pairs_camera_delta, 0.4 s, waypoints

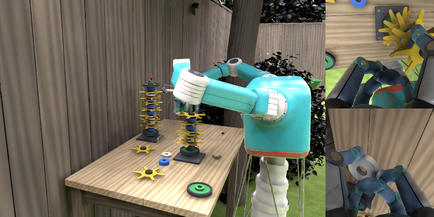R 118 32 1836, -34 90 29, 47 43 -78, 8, tips 0 -39 124, -12 0 103, 0 -18 79, -42 0 124. L 94 24 1231, 7 91 40, -37 -35 86, 32, tips 0 63 123, -12 0 103, 0 17 78, -61 0 123. Base. Camera 543, 1 -97 -22

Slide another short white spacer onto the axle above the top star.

R: position x=+44 y=-96 z=-102 rotation rx=+0.2 ry=-24.2 rz=-5.7 grip=-8 thumb thumb_x=+0 thumb_y=+7 thumb_z=-1 index index_x=-1 index_y=+0 index_z=-1 middle middle_x=+0 middle_y=+0 middle_z=+1 ring ring_x=+10 ring_y=+0 ring_z=-2 | L: position x=-98 y=+36 z=-48 rotation rx=+0.0 ry=-10.6 rz=-2.6 grip=+1 thumb thumb_x=+0 thumb_y=+1 thumb_z=+0 index index_x=-1 index_y=+0 index_z=+0 middle middle_x=+0 middle_y=-1 middle_z=+1 ring ring_x=+1 ring_y=+0 ring_z=+0 | base forward=+0 left=+0 turn_left=+0.0
